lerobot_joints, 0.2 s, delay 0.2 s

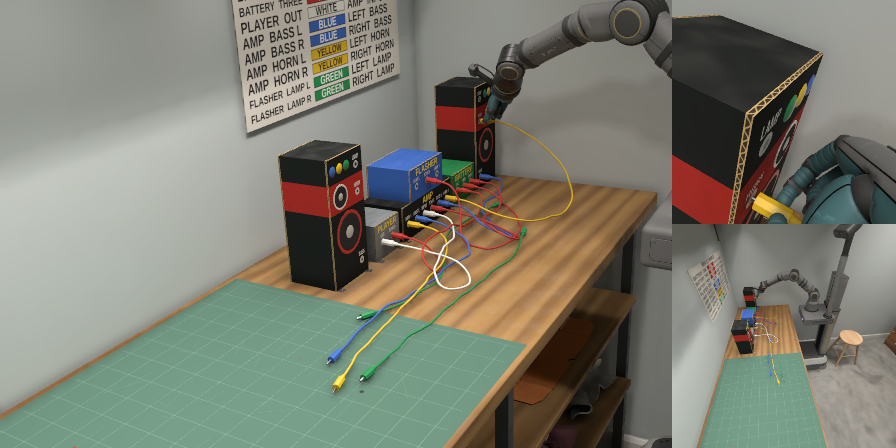R joints 10 42 -6 74 142 -38 -69, 637 -207 167, 47 8 -88, 2 -100 -9, 1, tips 14 29 90, 15 48 93, 6 38 53. Torso joints 547. Base. Camera -145 1584 664, 54 -77 -35, -83 -55 -7
{"j1.pos": 10.1, "j2.pos": 41.8, "j3.pos": -5.5, "j4.pos": 74.3, "j5.pos": 142.2, "j6.pos": -37.5, "j7.pos": -68.7, "grip.pos": 2, "thumb_x.pos": 14.1, "thumb_y.pos": 28.7, "thumb_z.pos": 90.1, "index_x.pos": 15.4, "index_y.pos": 47.7, "index_z.pos": 92.6, "middle_x.pos": 5.7, "middle_y.pos": 37.9, "middle_z.pos": 53.1, "t1.pos": 547.0, "forward.pos": 0.0, "left.pos": 0.0, "turn_left.pos": 0.0}

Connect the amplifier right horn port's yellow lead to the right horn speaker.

{"j1.pos": 10.3, "j2.pos": 43.3, "j3.pos": -5.0, "j4.pos": 71.9, "j5.pos": 142.5, "j6.pos": -38.1, "j7.pos": -69.2, "grip.pos": 0, "thumb_x.pos": 17.6, "thumb_y.pos": 42.4, "thumb_z.pos": 82.7, "index_x.pos": 17.9, "index_y.pos": 33.4, "index_z.pos": 83.5, "middle_x.pos": 5.7, "middle_y.pos": 37.9, "middle_z.pos": 53.0, "t1.pos": 547.0, "forward.pos": 0.1, "left.pos": 0.0, "turn_left.pos": 0.0}
